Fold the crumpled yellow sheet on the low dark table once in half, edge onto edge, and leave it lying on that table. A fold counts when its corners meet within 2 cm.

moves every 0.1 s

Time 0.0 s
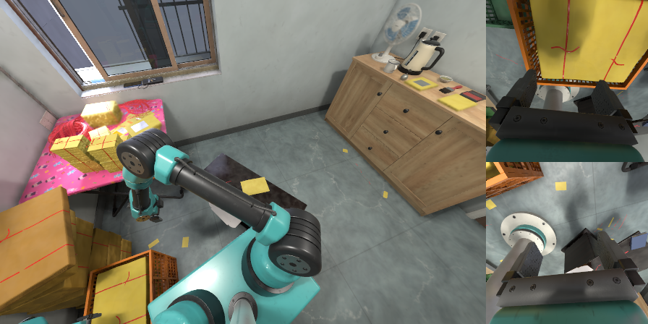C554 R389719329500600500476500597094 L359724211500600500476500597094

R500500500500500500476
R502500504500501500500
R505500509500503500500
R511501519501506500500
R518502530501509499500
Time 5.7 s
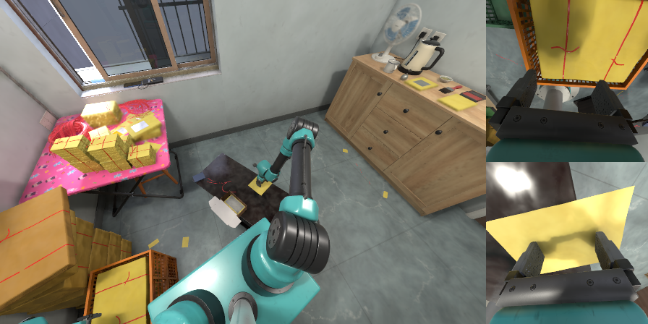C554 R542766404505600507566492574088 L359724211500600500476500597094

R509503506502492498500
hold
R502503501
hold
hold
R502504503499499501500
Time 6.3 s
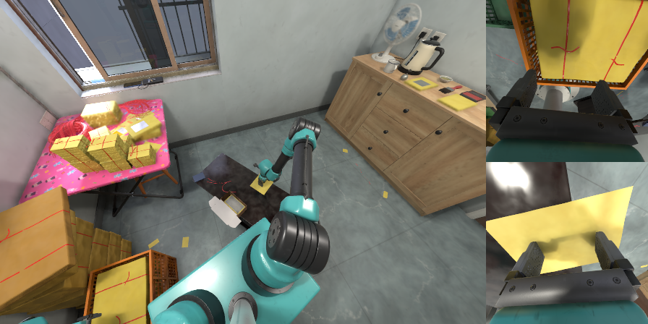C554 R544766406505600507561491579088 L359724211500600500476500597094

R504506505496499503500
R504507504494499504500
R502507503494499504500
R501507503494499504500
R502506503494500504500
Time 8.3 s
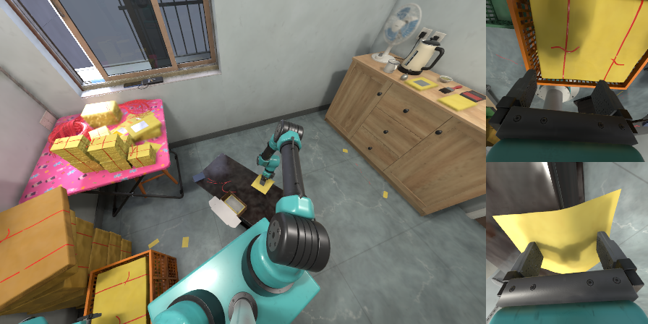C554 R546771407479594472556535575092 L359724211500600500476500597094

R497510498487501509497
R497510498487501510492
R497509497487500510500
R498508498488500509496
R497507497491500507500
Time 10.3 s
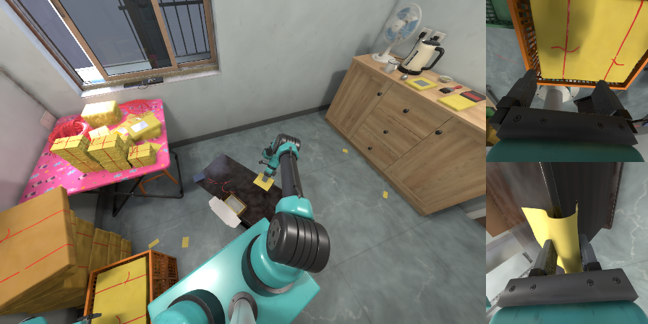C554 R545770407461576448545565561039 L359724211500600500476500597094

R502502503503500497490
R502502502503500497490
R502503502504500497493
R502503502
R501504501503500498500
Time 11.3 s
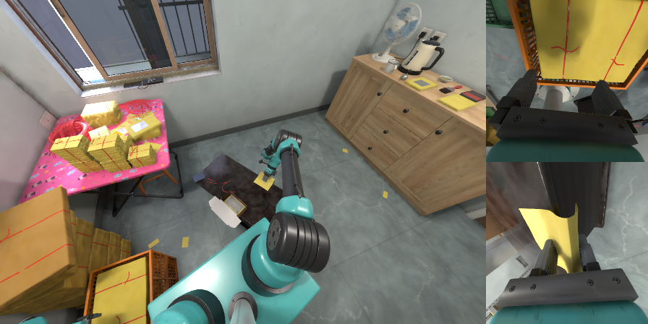C554 R546769408466582454549557565037 L359724211500600500476500597094

R498503498506500496513
R497504498506500495500
R498503498506500495511
R498503498506500495500
R499502498506500495509
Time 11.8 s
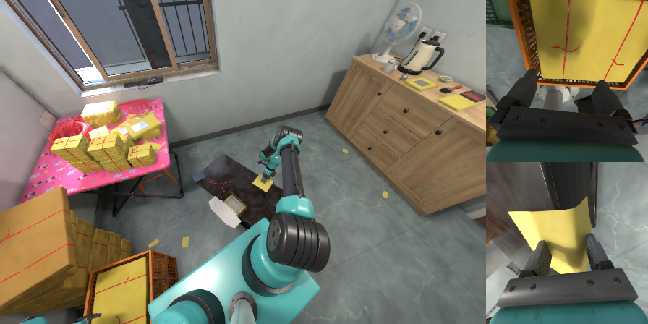C554 R546770408472589463553546571060 L359724211500600500476500597094

R499502499507500495500
R500501501508500495510
R501501502509500493500
R502500502509500493505
R502500502509500493500
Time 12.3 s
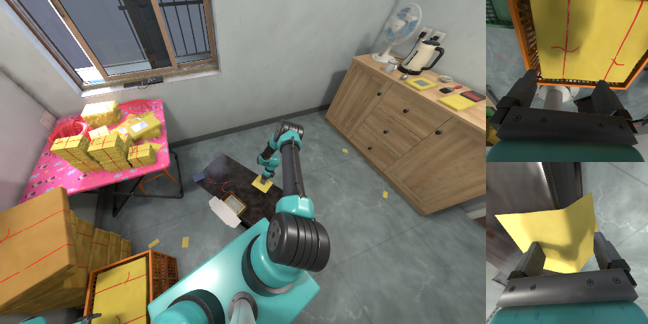C554 R546770408483596477558529576083 L359724211500600500476500597094

R502500502509500493500
R502501503508500494500
R503502503506500495500
R501502502505500496497
R501502503504500497500
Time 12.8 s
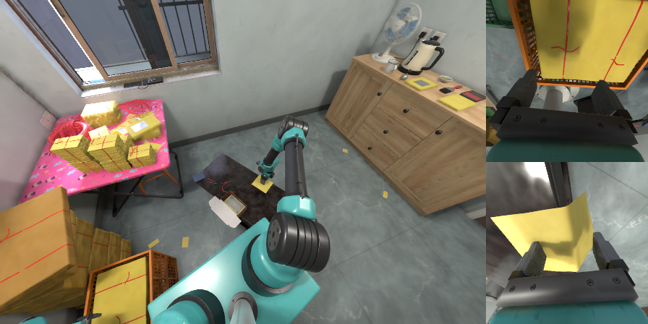C554 R546769408491599487559516579080 L359724211500600500476500597094

R501502504504500497495
R501502504505500496500
R502501504506500495500
R502501503506500496500
R501502503
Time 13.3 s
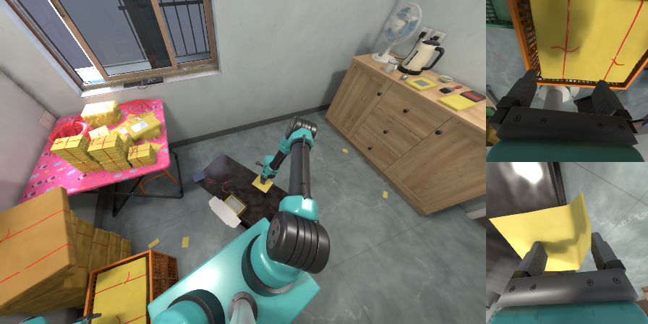C554 R547768408496600495560507580076 L359724211500600500476500597094

hold
hold
hold
R502504503499500501494
R501505502497500502490
R502505503496500502500
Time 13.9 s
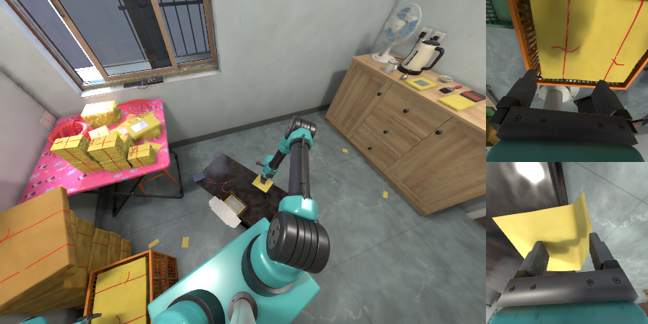C554 R546768408493599492559511580066 L359724211500600500476500597094

R503505504497500501500
R503505503497500501496
R504505504497500501500
R501505503497500502495
R501505502495500503500
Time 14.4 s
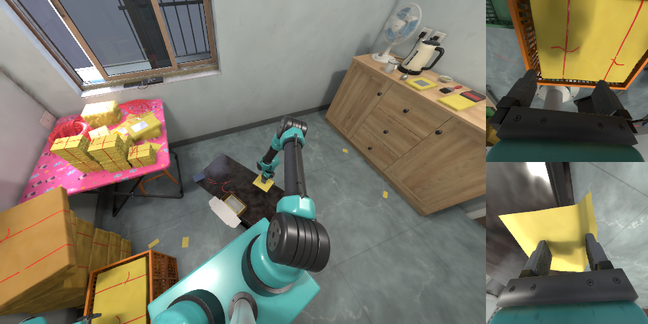C554 R547768408489598485559518579059 L359724211500600500476500597094

R500506502493500504500
R499506501492500505495
R499507499490500507500
R498508498488500509494
R497507497486500510500
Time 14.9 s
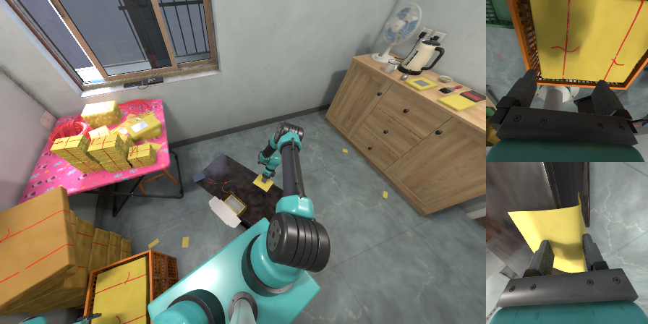C554 R546769408477592469556538574051 L359724211500600500476500597094

R498507497487500510493
R499506498490500508500
R500505501493500505492
R501504502495500503500
R502504502497500502491
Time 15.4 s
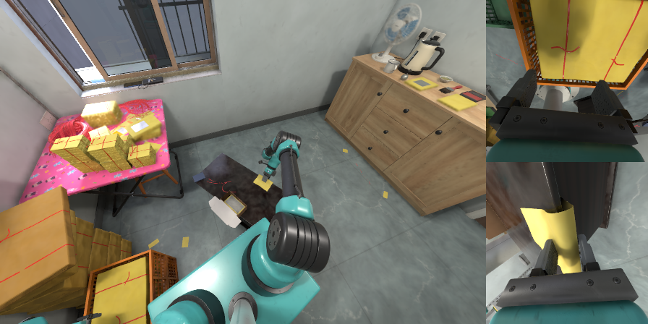C554 R545770407463578450547562563037 L359724211500600500476500597094

R502503502498500502500
R503504503498501502495
R503503503498501501500
R502504502499500500500
R501504501500500500500
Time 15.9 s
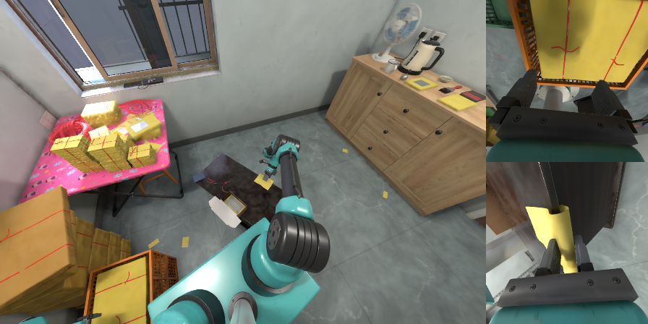C554 R546769409460574446544567559026 L359724211500600500476500597094

hold
hold
R503502503500500500494
R505500506499500501490
R507499509498500501500
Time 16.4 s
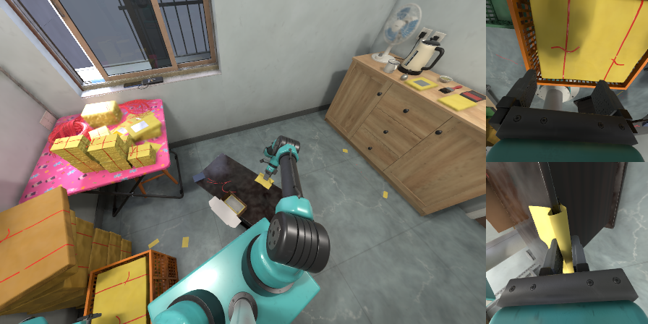C554 R547768409459573445543569558018 L359724211500600500476500597094

R507499510498500501496
R508496511499500501500
R508493511499500501495
R507492510499500501500
R506491509
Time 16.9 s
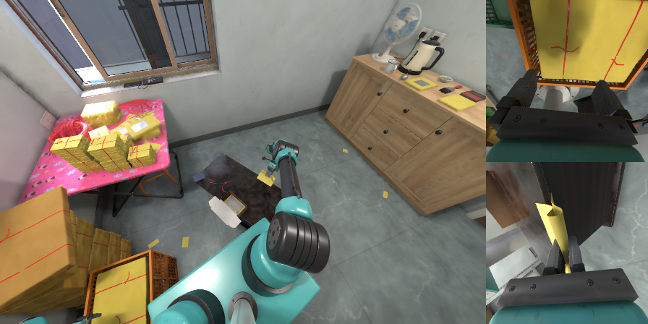C554 R551766415457570442542572556010 L359724211500600500476500597094

R507489509
R507487509
R505484507
R503480505500500500497
R500478501
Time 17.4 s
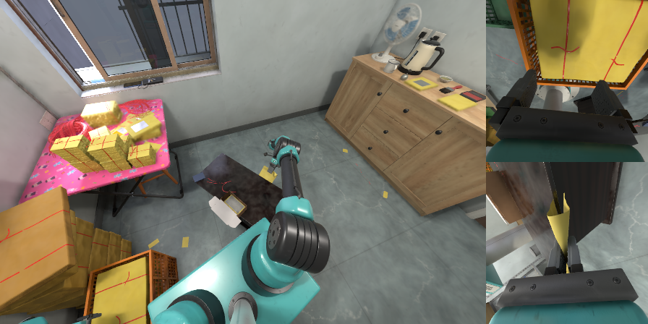C554 R554758419457570442542572556006 L359724211500600500476500597094

R497478496
R496482495500500500505
R498491497
R499498499499500500497
hold
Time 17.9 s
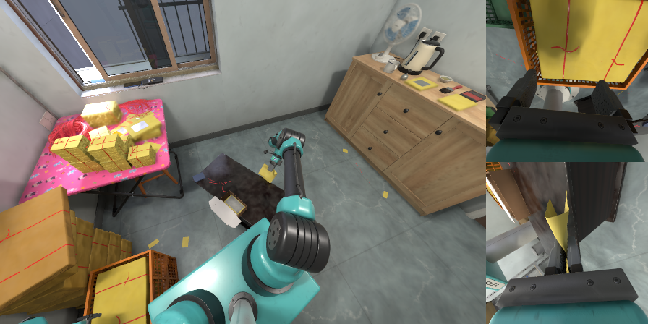C554 R553751417457570442542572556006 L359724211500600500476500597094

hold
R500500500500500500506
hold
hold
R500500500500500500497
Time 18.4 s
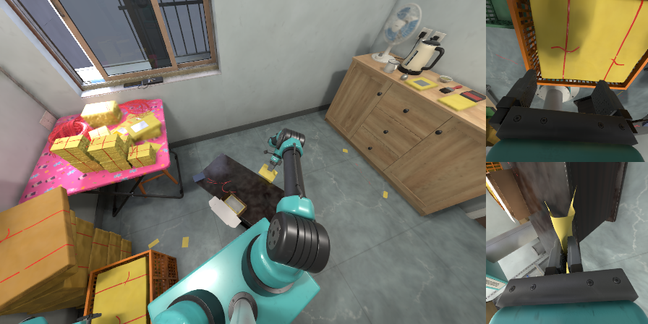C554 R553751418457569442542572555007 L359724211500600500476500597094

hold
hold
R500500500500500500506
hold
hold
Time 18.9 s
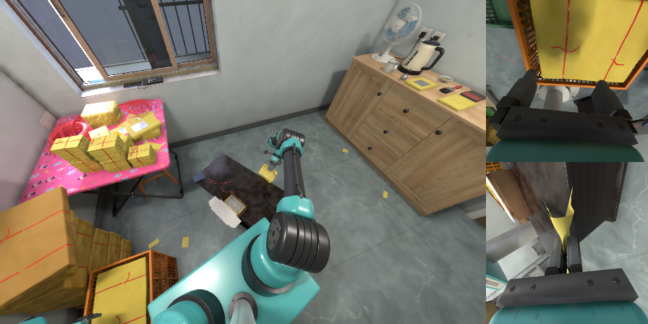C554 R553751418457569442542572555006 L359724211500600500476500597094

R498497497
R495493494
R490489486
R484487477
R477491469
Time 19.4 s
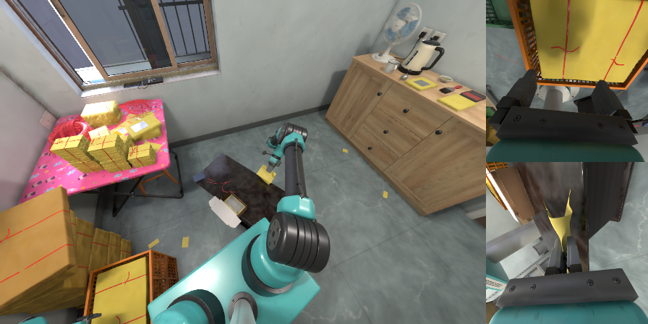C554 R549747411457570442542572555006 L359724211500600500476500597094

R472497464
R471501461
R471502460
R473505463
R475510467
